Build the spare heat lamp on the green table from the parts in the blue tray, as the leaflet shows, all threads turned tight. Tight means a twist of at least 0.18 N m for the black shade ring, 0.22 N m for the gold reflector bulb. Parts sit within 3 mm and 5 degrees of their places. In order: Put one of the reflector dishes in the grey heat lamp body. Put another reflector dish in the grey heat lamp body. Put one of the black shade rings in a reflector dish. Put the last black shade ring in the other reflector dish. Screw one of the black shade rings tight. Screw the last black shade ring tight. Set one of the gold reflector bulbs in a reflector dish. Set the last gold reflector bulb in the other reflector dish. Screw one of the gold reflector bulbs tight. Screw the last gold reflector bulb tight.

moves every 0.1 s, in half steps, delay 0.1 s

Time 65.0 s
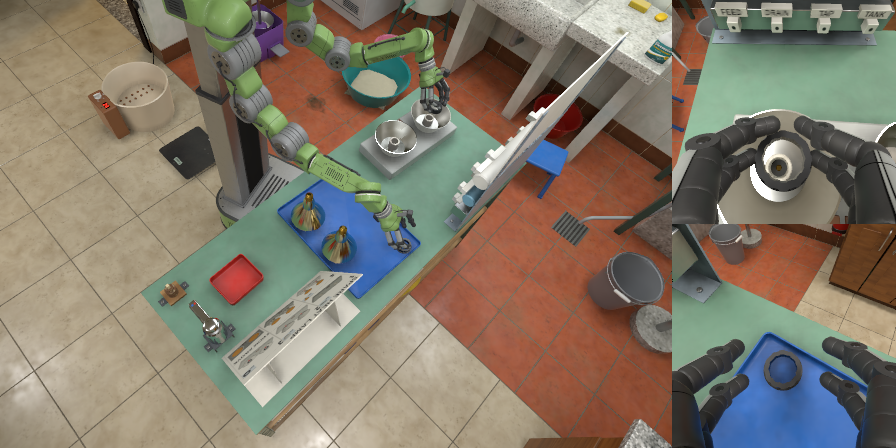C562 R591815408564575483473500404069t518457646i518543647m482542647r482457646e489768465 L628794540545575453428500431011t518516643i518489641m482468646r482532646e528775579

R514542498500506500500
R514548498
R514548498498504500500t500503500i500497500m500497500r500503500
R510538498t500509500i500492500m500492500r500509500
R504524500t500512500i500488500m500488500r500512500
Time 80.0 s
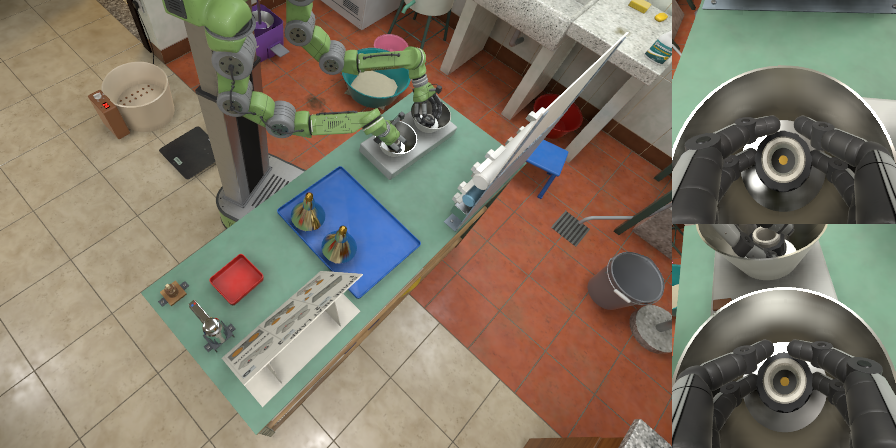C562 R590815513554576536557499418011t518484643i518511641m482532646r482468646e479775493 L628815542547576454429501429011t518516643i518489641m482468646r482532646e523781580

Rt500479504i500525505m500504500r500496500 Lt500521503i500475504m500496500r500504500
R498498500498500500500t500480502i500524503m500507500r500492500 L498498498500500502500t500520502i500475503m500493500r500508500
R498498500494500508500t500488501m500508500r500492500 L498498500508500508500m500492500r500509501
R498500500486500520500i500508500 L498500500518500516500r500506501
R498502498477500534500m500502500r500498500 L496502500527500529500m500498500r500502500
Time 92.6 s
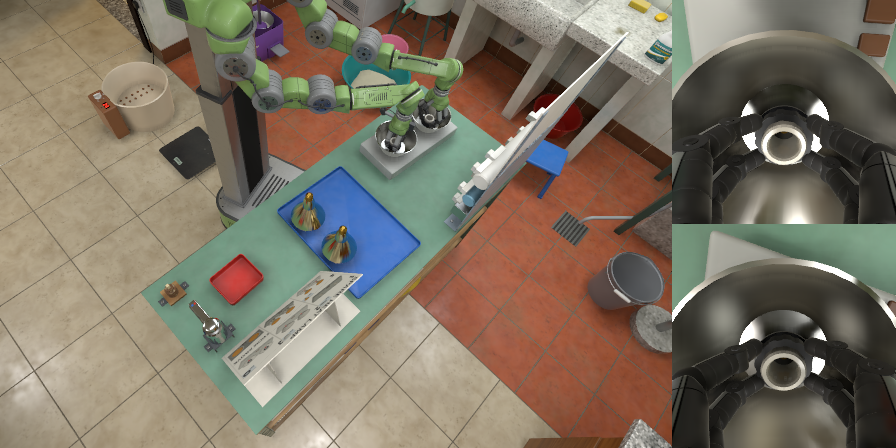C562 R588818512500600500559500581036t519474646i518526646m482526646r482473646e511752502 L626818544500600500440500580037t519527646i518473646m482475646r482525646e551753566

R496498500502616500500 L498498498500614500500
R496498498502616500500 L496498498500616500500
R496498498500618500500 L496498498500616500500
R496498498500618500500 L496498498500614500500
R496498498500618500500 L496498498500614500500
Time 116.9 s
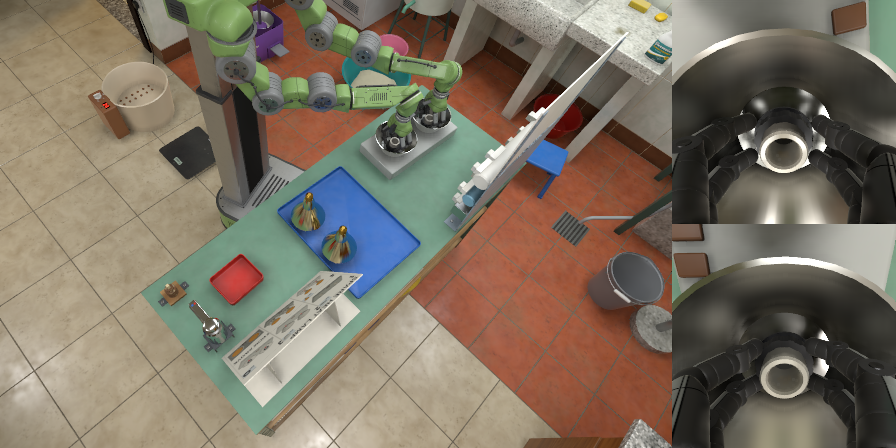C562 R588820512500600500566500425036t519475646i518526646m482527646r482474646e511750502 L626820544500600501455499589047t519531646i518468646m482468647r482531647e551756566

Lt500496500i500504500m500505500r500495500
Lt500496500i500504500m500505500
Lt500499500i500502500m500503500
L496496500500502498500t500495499i500509498m500510498r500490498
L496498500500512498500t500489497i500517496m500517495r500483495
L496498500500520500500t500487496i500519494m500520493r500480493
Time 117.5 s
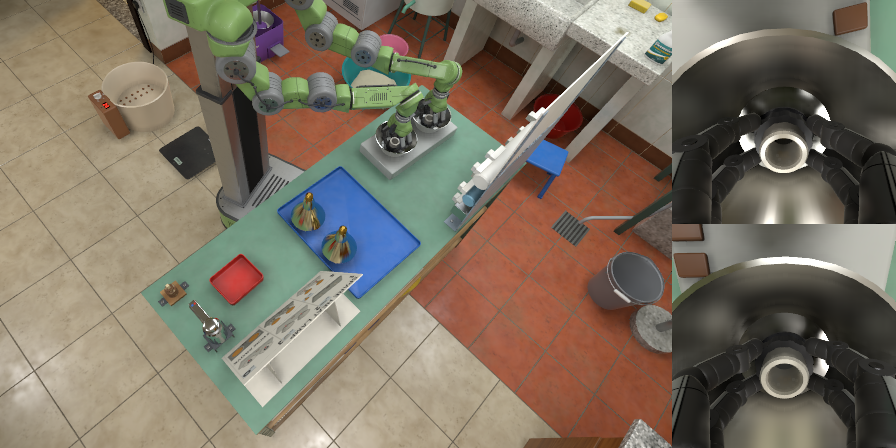C562 R588820512500600500566500425036t519475646i518526646m482527646r482474646e511750502 L626820544500600500455500589039t519527646i518472646m482473647r482527647e551756566

L496496500500524500500
L496496500500526500500
L496496500500526500500m500518494
L496496500500526500500
L496496500500526500500
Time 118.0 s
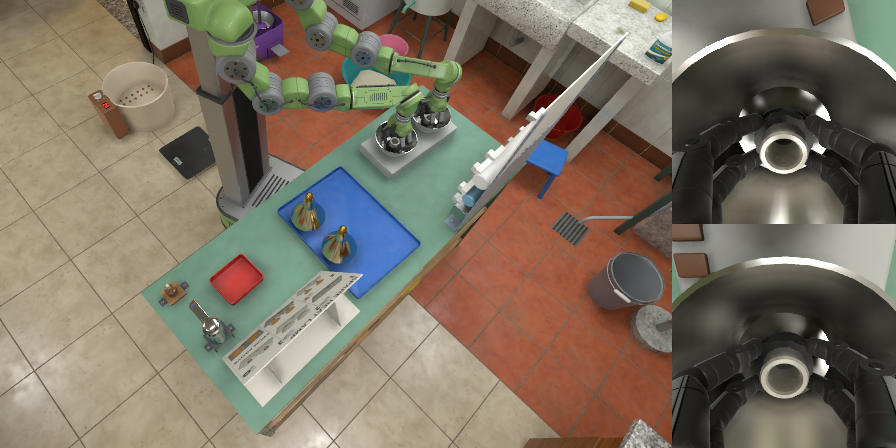C562 R588820512500600500566500425036t519475646i518526646m482527646r482474646e511750502 L626820544500600500475500597036t519526646i518474646m482474646r482526646e551757566

L496496500500526498500
L496496500500526498500
L496496500500526500500
Ri499481494m499482495r499518495 L496496500500524500500
L496496500500524500500
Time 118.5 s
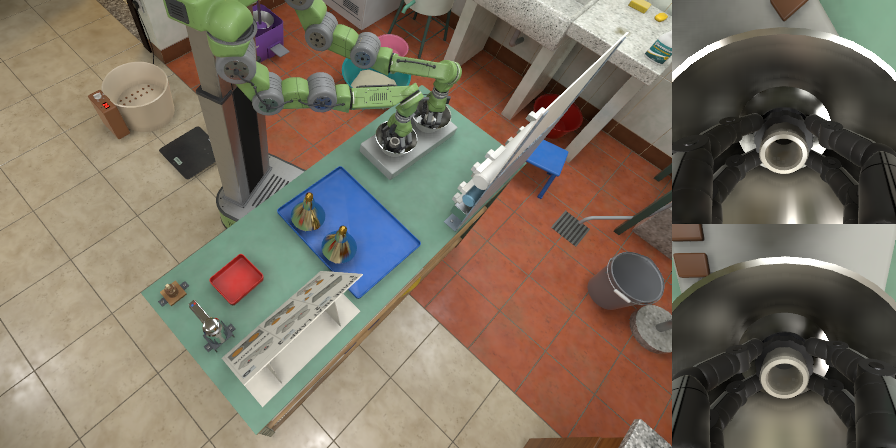C562 R588820512500600500566500425036t519475646i518526646m482527646r482474646e511750502 L626820544500600500499500600036t519526646i518474646m482474646r482526646e551758566

L496496500500526500500
L496496500500526498500
L496496500500526498500
L496496500500526500500
L496496500500524500500
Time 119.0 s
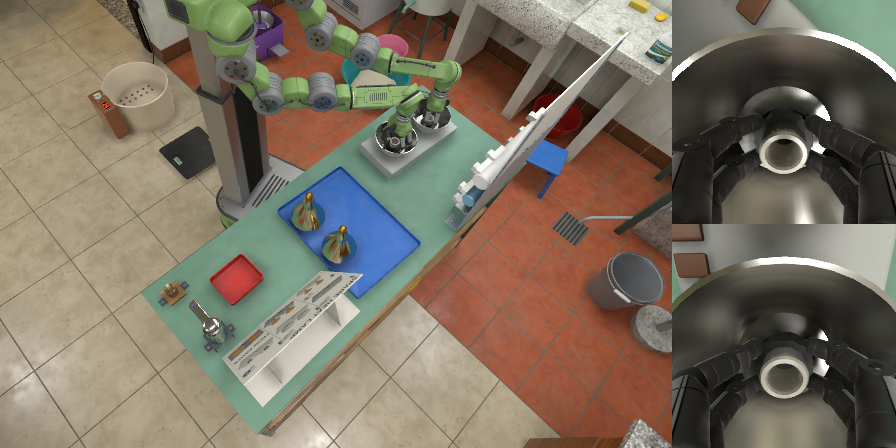C562 R588820512500600500566500425036t519475646i518526646m482527646r482474646e511750502 L626820544501600500522500597036t519526646i518474646m482474646r482526646e551759566

L496496500500524500500
L496496498500526498500
L496496500500526498500
L496496500500526500500
L498496500500526500500
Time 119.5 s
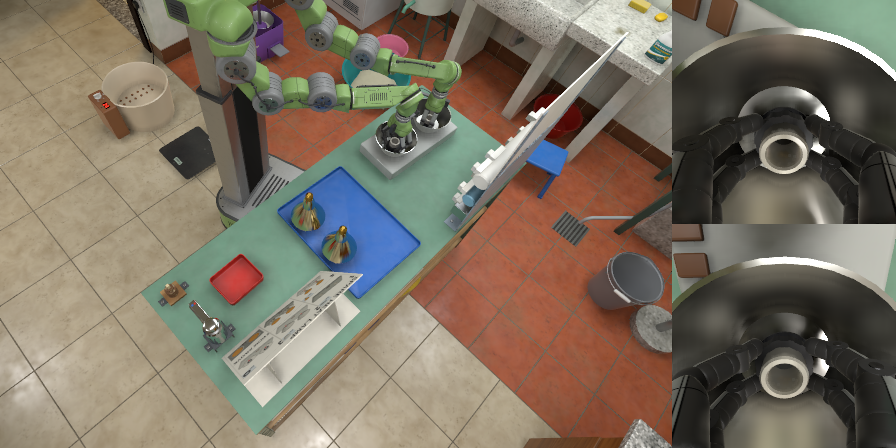C562 R588820512500600500566500425036t519475646i518526646m482527646r482474646e511750502 L626821544501600500545500590036t519526646i518474646m482474646r482526646e550760566

L498496500500526500500
L496496500500524498500
L496496500500524498500
L496496500500526500500
L496496500500526500500
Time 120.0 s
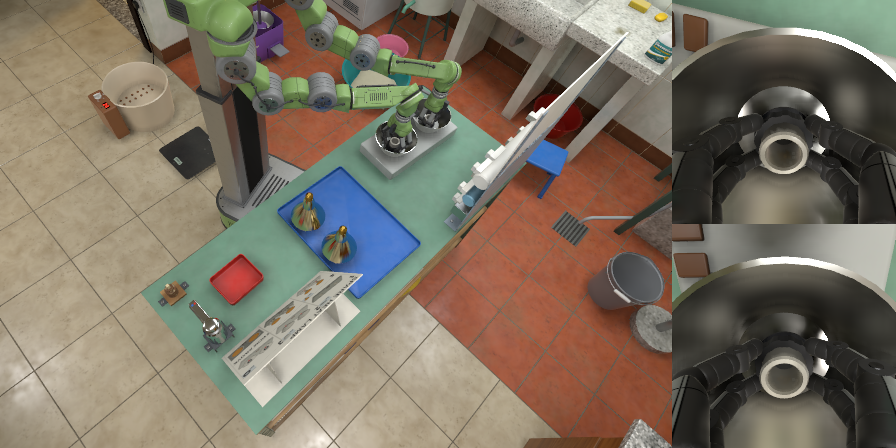C562 R588820512500600500566500425036t519475646i518526646m482527646r482474646e511750502 L626821544501600500564500577036t519526646i518474646m482474646r482526646e551760566

L496496500500526500500
L496496500500526498500
L496496500500524498500
L496496500502520500500
R496498500 L496496500500500500500
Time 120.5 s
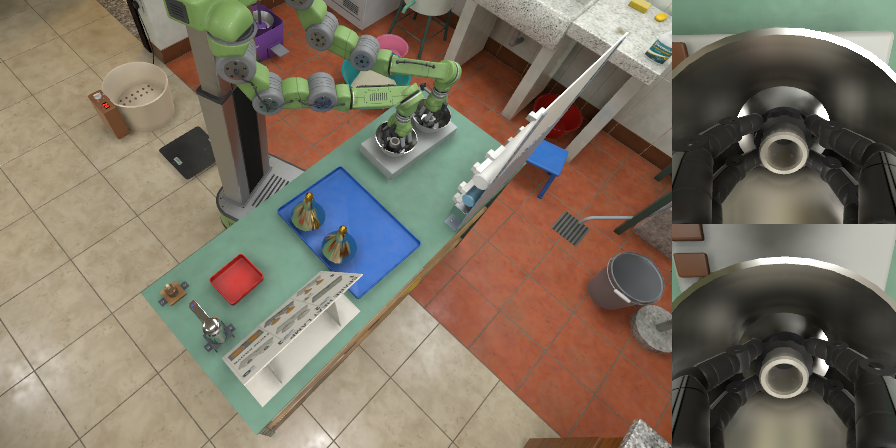C562 R588820512500600500566500425036t519475646i518526646m482527646r482474646e511750502 L626821544501600499580500560036t519525646i518473646m482474646r482526646e550761566

hold
hold
hold
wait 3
R496496498500502500500e504506498
R496496498500510500500e504512498 Le504500498
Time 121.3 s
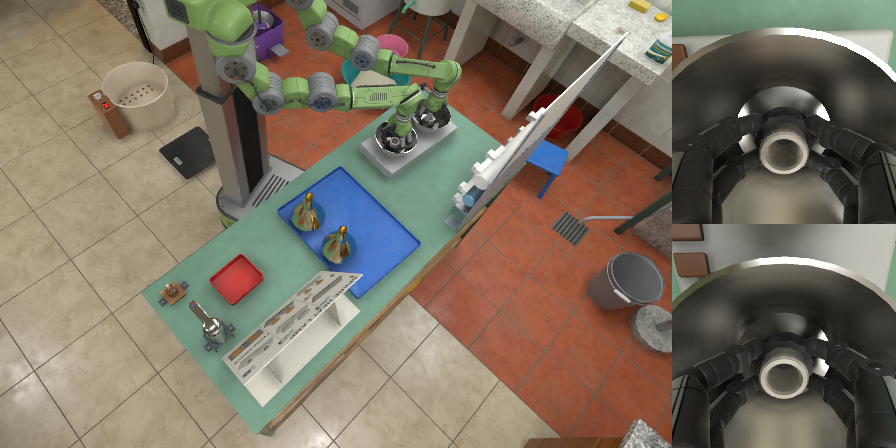C562 R588820512500600500566500425036t519475646i518526646m482527646r482473646e511750502 L626821544501600499579500561036t519526646i518474646m482474646r482526646e551761566

R496498498500520500500
R496498498500524500500
R496498498500524500500
R496498498500524498500
R496496498500524498500t500512496i499482494m499482494r499519494
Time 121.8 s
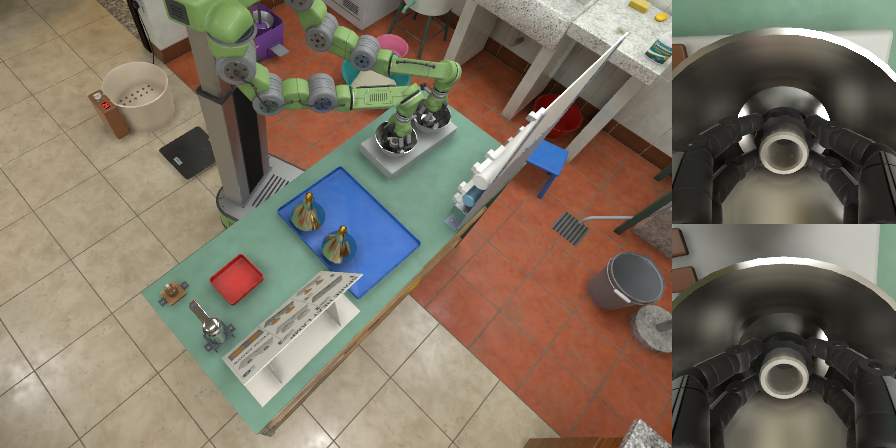C562 R588820512500600500553500415036t519474646i518526646m482526646r482473646e511751502 L626821544501600499579500561036t519525646i518474646m482474646r482526646e551761566

R496498498500524500500
R498498498500524500500
R498496498500524500500
R498496500500524500500i499482494m499483495r499519494 Li501518494m501518494r501482494
R498496500500524498500
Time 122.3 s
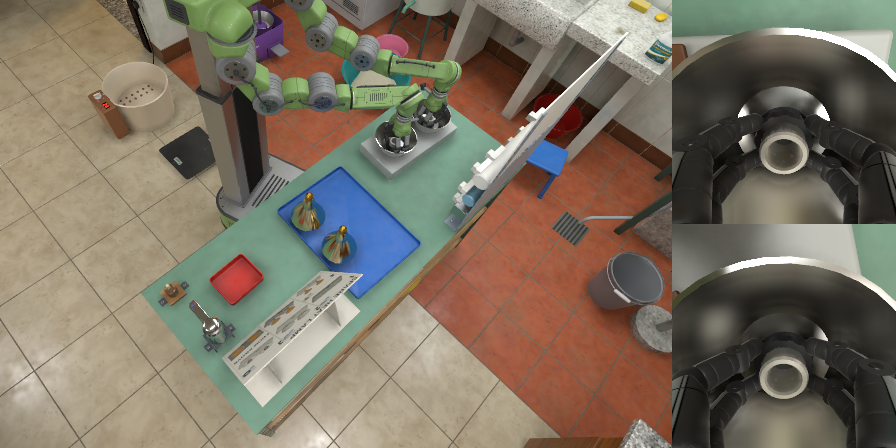C562 R588821512500600500533500406036t519474646i518526646m482526646r482473646e512750502 L626821544501600499579500561036t519525646i518474646m482474646r482526646e551761566

R498496498500524498500 Li501518494m501518494r501482494
R496498498500526500500 Li501518495m501518495r501481494
R496498498500526500500 Lt499489497i501518495m501518495r501481494
R496496500500524500500 Li501518495m501518495r501481494
R496496500500524500500 Li501518494m501518494r501482494
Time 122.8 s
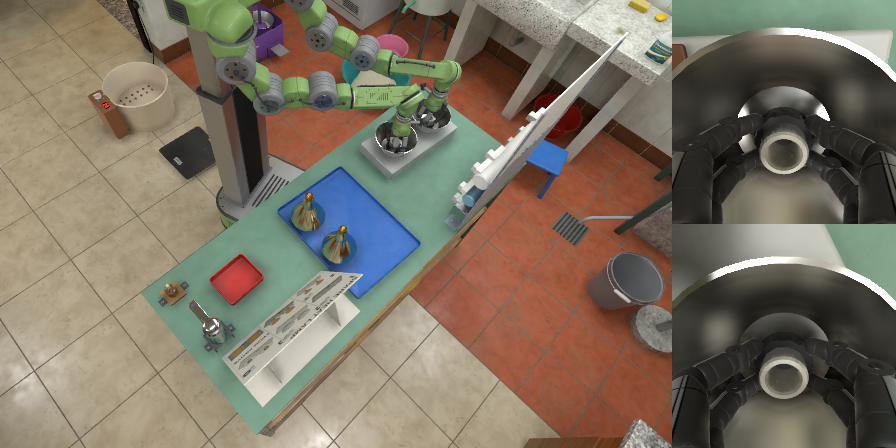C562 R588821512500600500511500401035t519474646i518526646m482526646r482473646e512748502 L626821544501600499579500561036t519525646i518474646m482474646r482526646e551761566

R498498498500524498500 Li501518494m501518494r501482494
R498498498498526498500 Li501518494m501518494r501482494
R496496498498526500500 Li501518494m501518494r501481494
R496498500502492500500 L496498500500500500500i501518495m501518494r501481494
Li501518494m501518494r501481494
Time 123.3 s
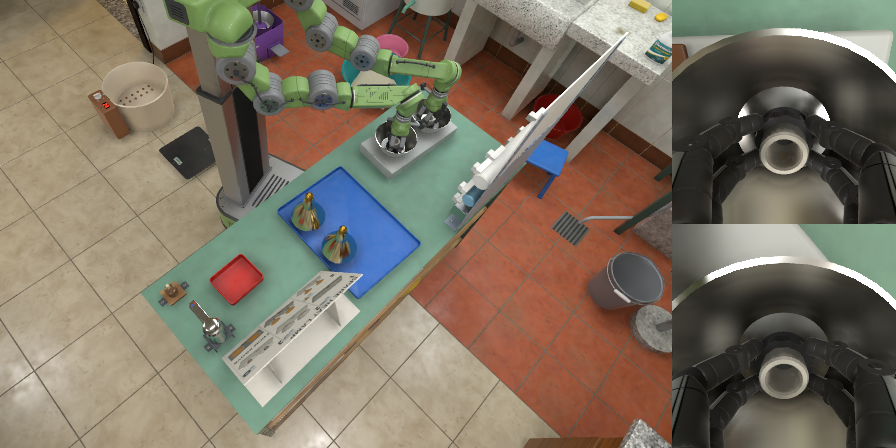C562 R588821512500600499490499400035t519474646i518525646m482526646r482474646e512747503 L626821544501600499579500561036t519526646i518474646m482474646r482526646e551761566

Li501518494m501518494r501481494
Li501518494m501517494r501481494
Li501517495m501517495r501481494
L496496500500504500500i501517495m501517495r501481494
L496496500500512500500i501517495m501517495r501481494
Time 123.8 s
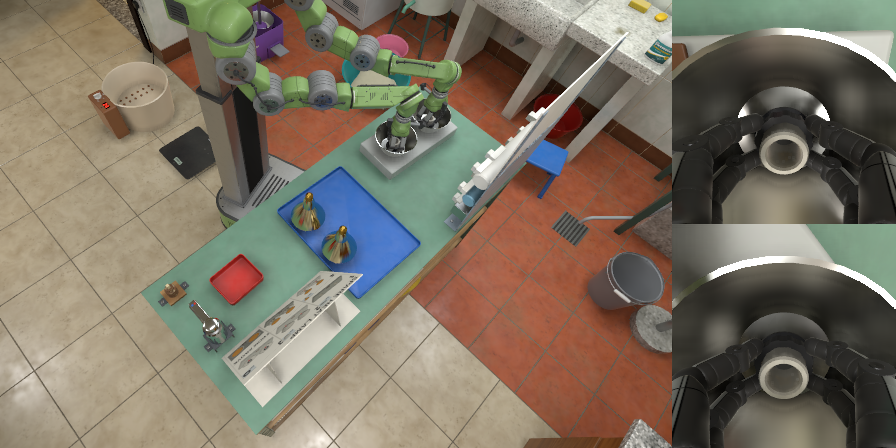C562 R588821512500600500497500400035t519475646i518526646m482526646r482474646e512748502 L626821544501600499579500561036t519526646i518474646m482474646r482526646e551761566

L496498500500518500500i501518495m501517495r501481494
L496498500500520500500i501518495m501517495r501481494
L496498500500518500500i501518495m501517495r501481494
R496498500500500500500 L496498500500494500500i502518494m502517494r502481494
Li502519494m502517495r502481494
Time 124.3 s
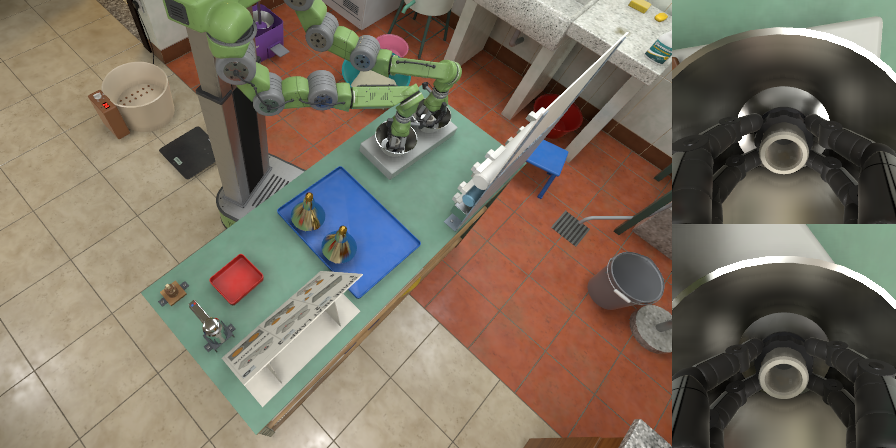C562 R588821512500600500497500400035t519475646i518526646m482526646r482474646e512748502 L626821544501600499586500552036t519525646i518473646m482474646r482526646e551761566

Li502518494m502517494r502481494
Li502518494m502518494r502481494
Li502518494m502517494r502481494
Rt500507498i500489497m500490497r500512497 L496498500500502500500t499493498i501511497m501511497r501489497
Rt500501500i500498500m500498500r500502500 Lt500499500i500502500m500502500r500498500
R496496500t500499500i500501500m500501500r500499500e502506498 L496496500500502500500t500501500i500499500m500499500r500501500
R496492498t500498500i500501500m500501500r500499500 L496492500t500501500i500499500m500499500r500501500
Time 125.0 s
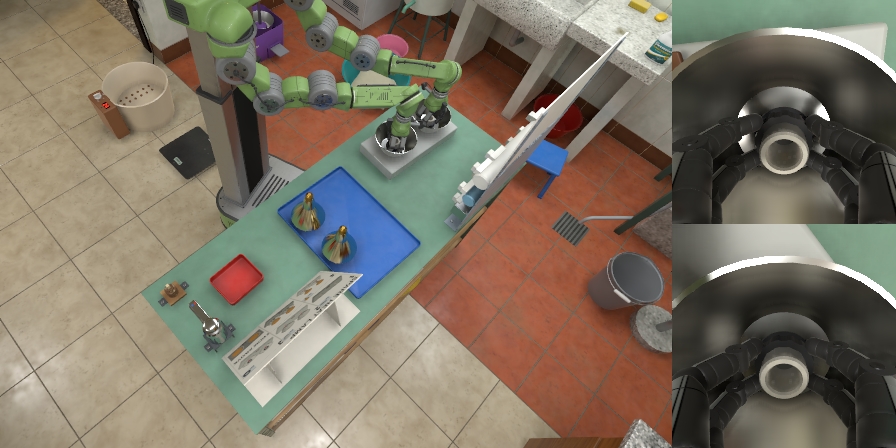C562 R588820512500600500497500400037t520474646i518527646m482527646r482473647e512747502 L626821544501600500583500555038t519527646i518473646m482473646r482527647e551761566

R496484498t500498500i500501500m500502500r500498500 L496484500t500502500i500498500m500498500r500501500
R498468500t500498500i500502500m500502500r500498500 L498466500t500502500i500498500m500498500r500502500
R496450498t499493500i500507500m500508500r500493500 L496446498498498500500t500508500i500492500m500492500r500508500
R490434490t499493500i500507500r500493500 L490428494496496500500i500493500
R485426476t499496500i500504500m500503500r500497500 L482418484492494502500t500503500i500497500m500496500r500503500
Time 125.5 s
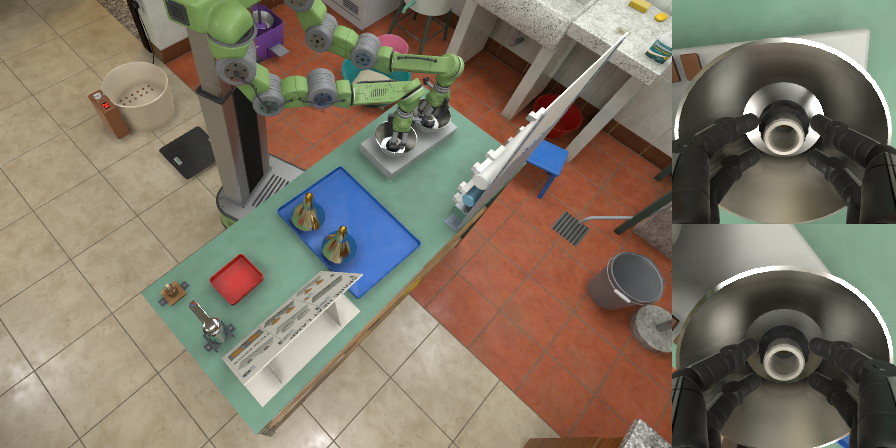C562 R588813511500600500498500400048t519468646i518532646m482532646r482468647e511746502 L626812544501600499583500556049t519533646i518467646m482468647r482532647e551759566

R473428455500500500500t500494500i500507500m500506500r500494500 L471412469486488504500t499505500i500495500m500494500r500506500
R461438433500500498500 L459410453478480506500t499510500i500490500m500490500r500510500
R448450411 L443414439470472509500t500516500i500484500m500485500r500516500
R440460395500500500500 L434416429464468513500t500517500i500482500m500482500r500518500
R436464389500500500500 L430418424460468515500t500518500i500482500m500482500r500518500
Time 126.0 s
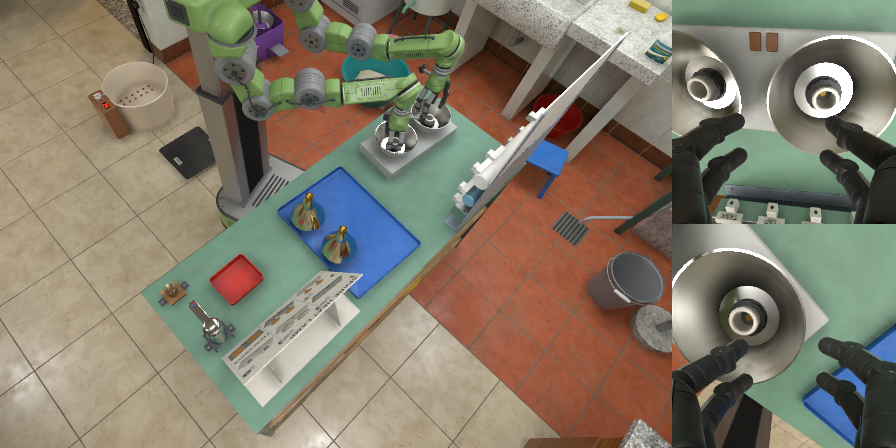C562 R579796495502600501497501400062t519461646i518539646m482539646r482461647e502741496 L616790533499598480572515568078t518547646i518454646m482454647r482546647e546750567

R436464387500500498500 L430420424460468517500t500517500i500482500m500482500r500518500
R438464387 L430420422460468521500t500517500i500482500m500482500r500518500
R438466387498500500500 L432420422459468523500t500510501i500487500m500487500r500513500
R438468387498502498500 L432422422459470525500t500506501i500493500
R437470385498502496500 L434426427461474525500t500503500m500498500r500502500
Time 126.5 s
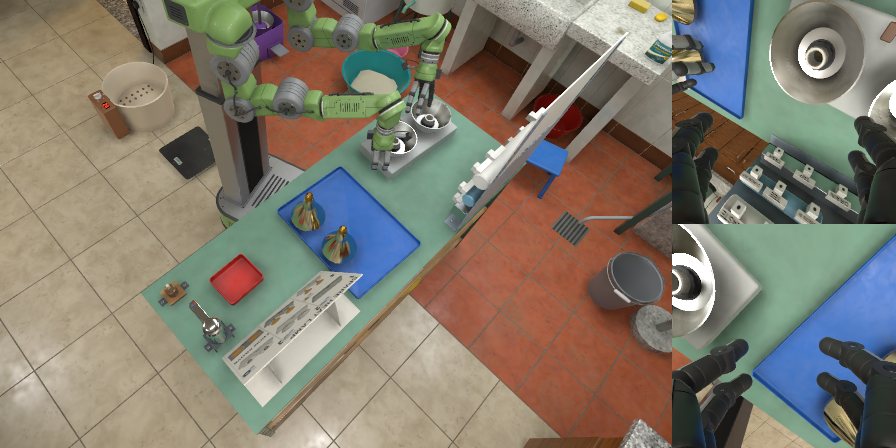C562 R564787466505600501497501400063t519461646i518540646m482539646r482461647e488741485 L598768512496584446545550574126t518572647i518427647m482427647r482573647e534744569

R439474383498500494500 L441434437465478523500
R441480381498500490500 L453448449472484519500
R441486381498502484500 L467466465482490514500
R443490381496504480500 L480480482490494508500
R445492381496504478500 L490492492494498504500
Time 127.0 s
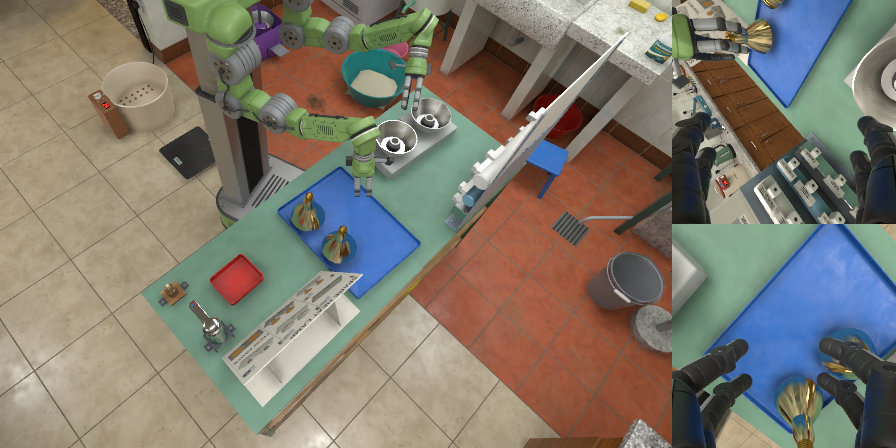C562 R548781434516599500496501400063t519461646i518540646m482539646r482461647e480748475 L586754498494568427524572566126t518575647i518426647m482426647r482574647e527747569

R445492381497502476500
R443492381497502472500
R441494383495504466500
R439498385495504458500 L498498502
R438502393495504452500
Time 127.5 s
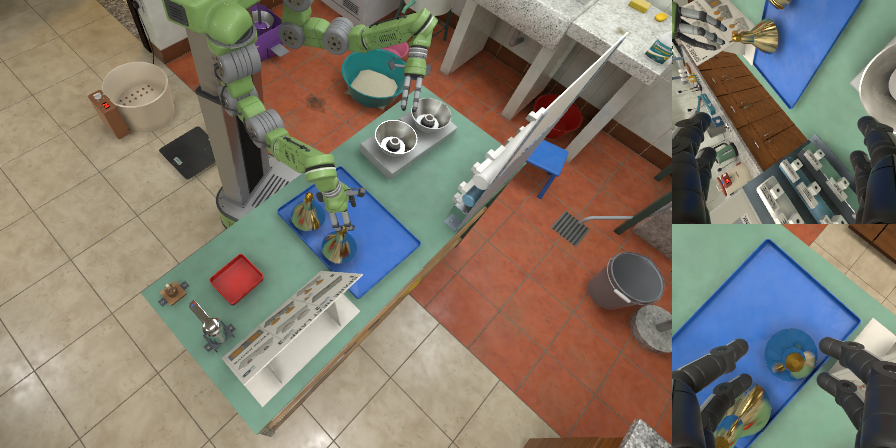C562 R535780402541591497493500400063t519461646i518540646m482539646r482461647e470753464 L586754497494567426523573564126t518575647i518426647m482426647r482574647e526748569

R446502409495506450500
R458502431497506458500
R471502457497504470500
R484502478496502482500
R494500494
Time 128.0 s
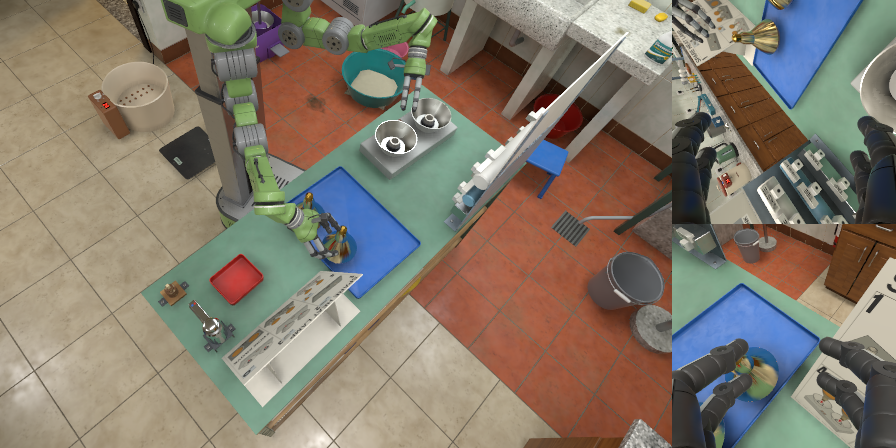C562 R524780383570571493490501400063t519461646i518540646m482539646r482461647e459760457 L586754497494567426523573564126t518575647i518426647m482426647r482574647e526748569

hold
hold
hold
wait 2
R500500504 L500500504
hold
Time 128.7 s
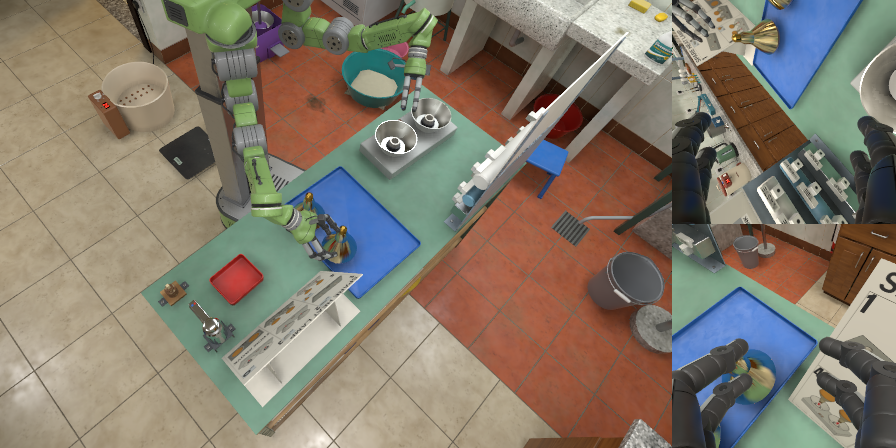C562 R524780382572569493490500401063t519461646i518540646m482539646r482461647e459761457 L586754497494567426523573564126t518575647i518426647m482426647r482574647e526748569

R500498504
L500498504
hold
hold
B498505498
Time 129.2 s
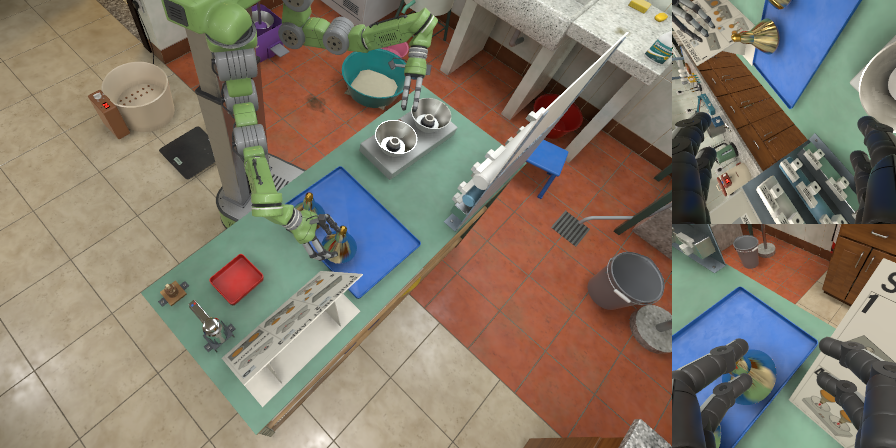C562 R524780382572569493490500401063t519461646i518540646m482539646r482461647e459761457 L586754497494567426523573564126t518575647i518426647m482426647r482574647e526748569

B493514494
B488527489
B483538484
B478547480
B475554477
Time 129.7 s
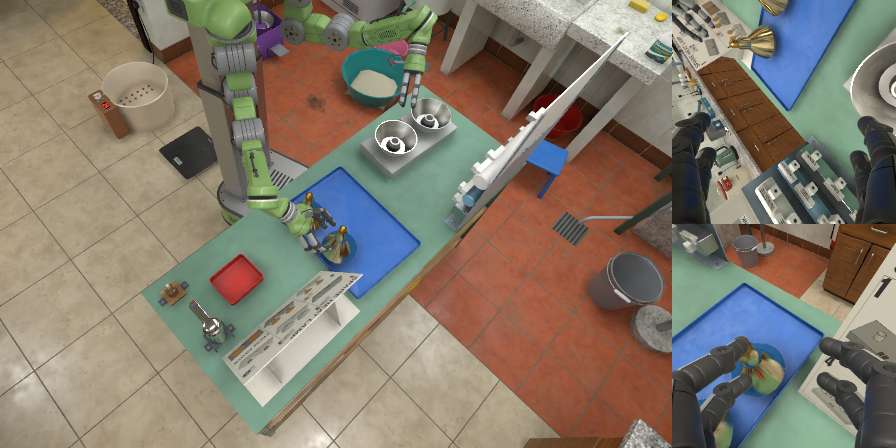C562 R519781390571569491487500401063t519461646i518540646m482539646r482461647e456761469 L585754503492567427525573564126t518575647i518426647m482426647r482574647e527748578

B474558476
B474559475
B474557476
B477552478
B480545481
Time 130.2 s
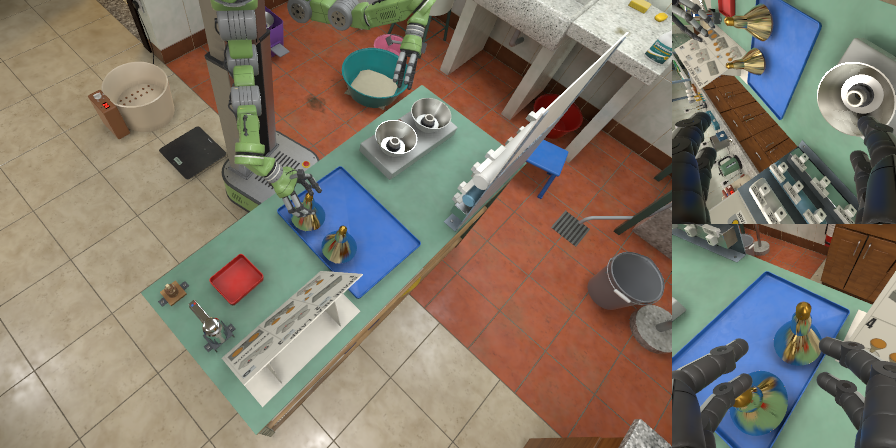C562 R507780419570569484478500402063t519461646i518540646m482539646r482461647e451761501 L582754526485567427530573561126t518575647i518426647m482426647r482574647e532748604

B484535485
B488524490
B494512495
hold
hold
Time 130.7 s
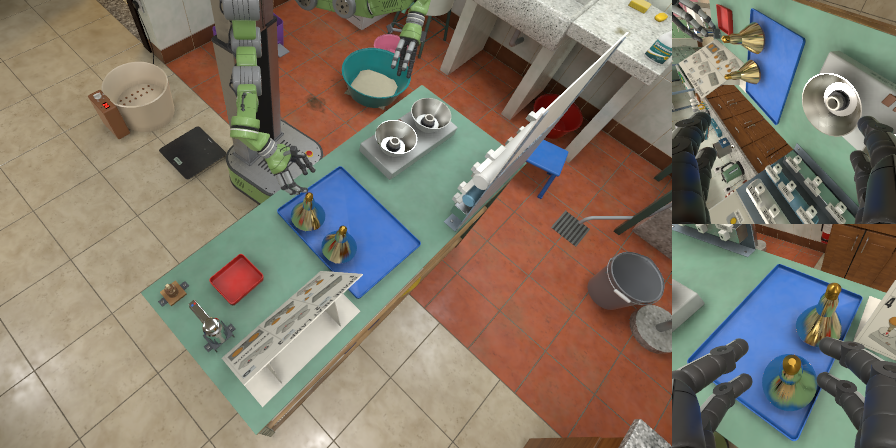C562 R502779436569569480473499404063t519461646i518540646m482539646r482460647e450761519 L582754539482567428533573559126t518575647i518426647m482426647r482574647e535748618

hold
hold
hold
hold
hold
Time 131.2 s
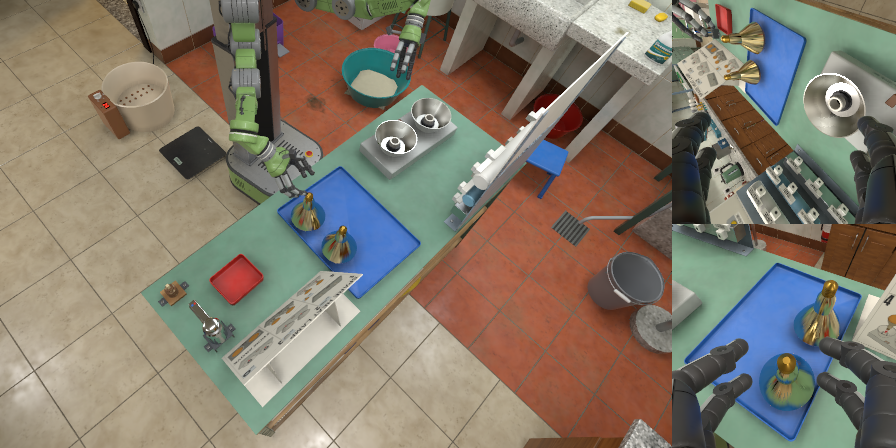C562 R501780434569569481473500404063t519461646i518540646m482539646r482461647e449761519 L582754537482567428533573560126t518575647i518426647m482426647r482574647e535748618

hold
hold
R496508498498500494500
R494518498496500488500
R494536498496500484500
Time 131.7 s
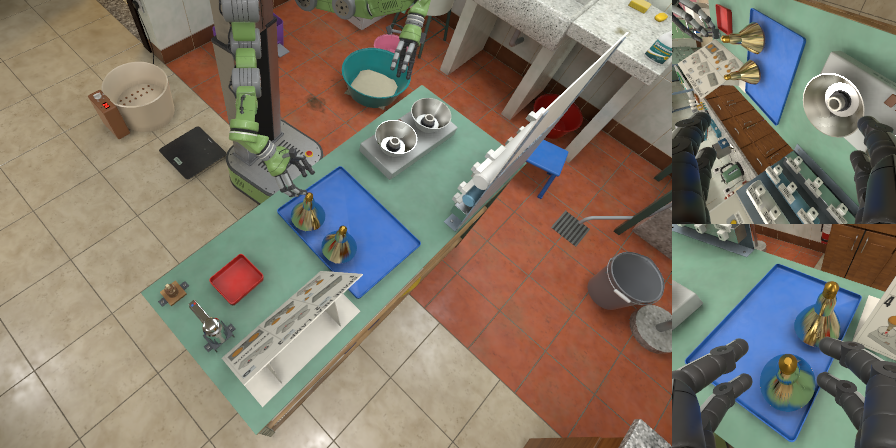C562 R501781434570568481474500404063t519461646i518540646m482539646r482461647e449762519 L582754537482567428533573560126t518575647i518426647m482426647r482574647e535748618

R498548496496500484500
R504562494496500486500
R510570494496500488500
R514568496
R516558498
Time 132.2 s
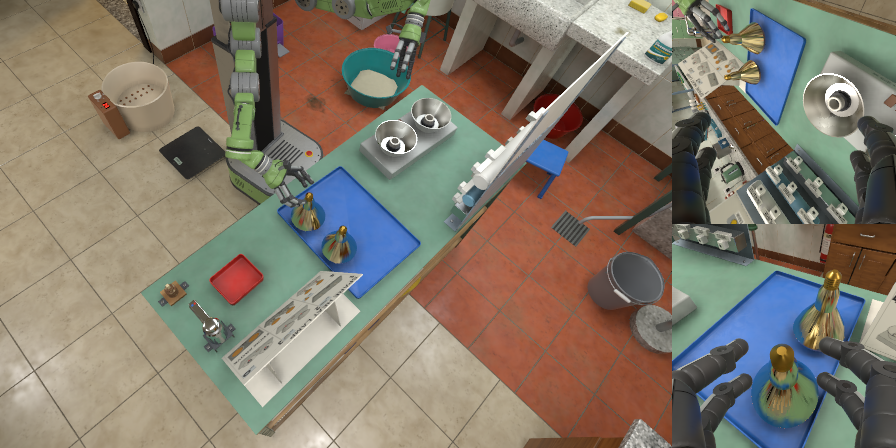C562 R502795432579558479474501403063t519461646i518540646m482539646r482460647e448769521 L582754538482567428533573560126t518575647i518426647m482426647r482574647e535748618

R514544500
R510532500t499503501i500497501m500497501r500503500
R504520502t499508501i500492501m500492501r500508500
R502510502t500512500i500488500m500488500r500512500
Rt500512500i500488500m500488500r500512500
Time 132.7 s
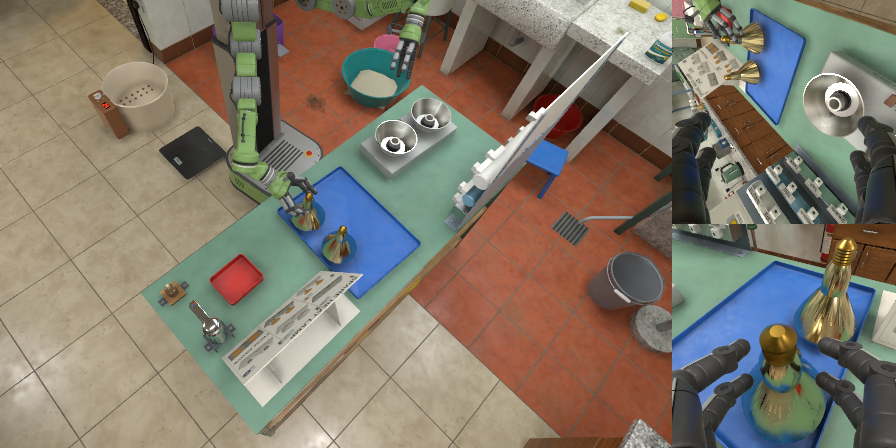C562 R505806431579557479474500403057t518464647i518537647m482537647r482463647e448773521 L582754537482567428533573560126t518575647i518426647m482426647r482574647e535748618

Rt500513500i500487500m500488500r500512500
Rt500505500i500495500m500495500r500505500
Rt500505498i500491497m500491497r500509497
Rt500505497i500492496m500489496r500510496
Rt500509497i500489497m500485496r500514496
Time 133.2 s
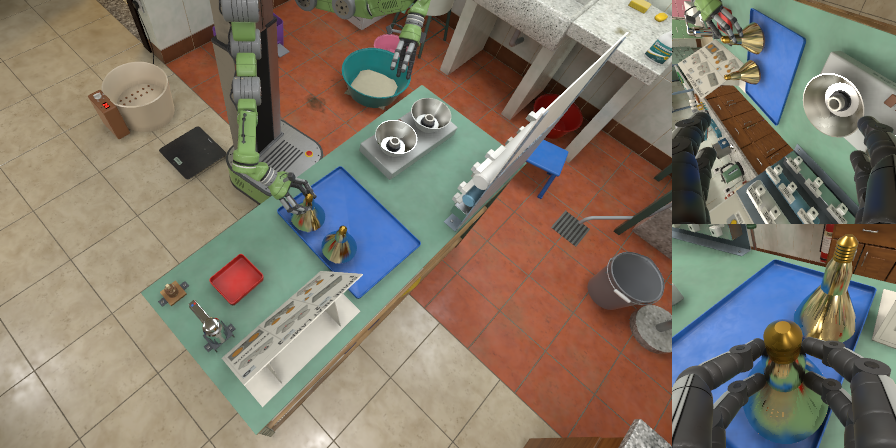C562 R505807431579557479474500404030t518477647i518523647m482526647r482474647e449773522 L582754538482567428533573560126t518575647i518426647m482426647r482574647e535748618

Rt500510497i500489497m500484496r500516496
Ri500488497m500482496r500517496
R500498502t500511497i500486496m500481494r500518495 L498500502
R500494502i500484495m500479493r500520494 L494502492500500502500
R500486502t500512496i500483494m500478492r500521493 L487506476500500504500
R504470504502502496500t500513495i500482494m500478492r500521493 L475514451500498508500
